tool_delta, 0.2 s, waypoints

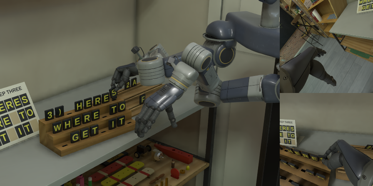R -92 690 1859, -46 80 -38, -67 -3 74, 0, tips 16 36 123, 16 55 125, 6 45 64, -10 42 58, -21 41 53. L 61 582 1243, 0 100 0, 91 0 42, 96, tips 15 12 123, 21 -106 124, 4 -106 125, -13 -107 122, -28 -104 102. Base. Camera 843, 1 36 93, 100 -2 0

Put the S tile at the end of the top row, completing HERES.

R497500504500501500500t501506498i501494498m500500500r500500500l500500500 L500500500500500500500 B500500500
